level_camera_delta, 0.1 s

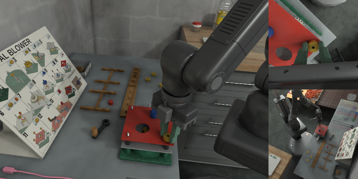R 109 410 393, 0 100 0, 64 0 -77, 24. Base. Camera 514, 2 55 83, 100 -3 0

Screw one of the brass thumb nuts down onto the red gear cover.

R500502500500500500511 B500500500
